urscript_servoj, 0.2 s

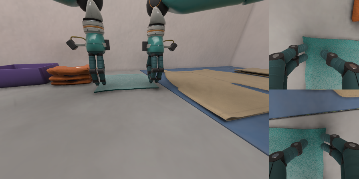R joints 111 43 -75 84 91 -88 -127, 553 -49 39, 0 0 -100, -98 -22 0, 26, tips 0 -22 145, 12 21 147, -12 21 147. L joints 118 63 -89 104 -82 78 79, 507 146 42, 0 0 -100, 97 22 0, 26, tips 0 22 145, 12 -21 147, -12 -21 146. Torso joints 379. Base. Head 3 23. Camera 187 5 138, 92 5 -39, 5 -100 0
servoj([1.9371, 0.7460, -1.3071, 1.4685, 1.5828, -1.5395, -2.2162]) # right
rq_move(203) # right
set_thumb([0.000, -0.022, 0.145]) # right
set_index([0.012, 0.021, 0.147]) # right
set_middle([-0.012, 0.021, 0.147]) # right
servoj([2.0543, 1.0944, -1.5578, 1.8164, -1.4300, 1.3548, 1.3705]) # left
rq_move(203) # left
set_thumb([0.000, 0.022, 0.145]) # left
set_index([0.012, -0.021, 0.147]) # left
set_middle([-0.012, -0.021, 0.146]) # left
set_torso([0.379])
set_base([0.000, 0.000, 0.0000])
set_head([0.0509, 0.3990])

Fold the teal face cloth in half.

servoj([1.9228, 0.7430, -1.3124, 1.4712, 1.5701, -1.5254, -2.2138]) # right
rq_move(202) # right
servoj([2.0360, 1.0910, -1.5635, 1.8125, -1.4463, 1.3402, 1.3676]) # left
rq_move(202) # left
set_head([0.0525, 0.3984])
